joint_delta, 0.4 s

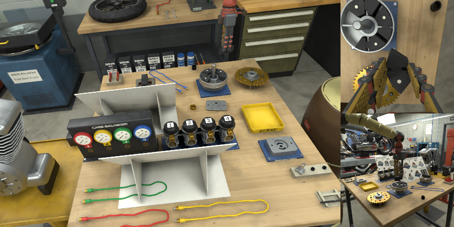R joints 29 22 21 72 0 64 -41, 612 -324 214, 1 -1 -100, 22 -98 1, 40. Torso joints 255. Base. Camera 806 825 810, 9 -72 -69, -100 -5 -8

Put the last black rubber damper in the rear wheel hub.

R412487505515504494615491 B500500500
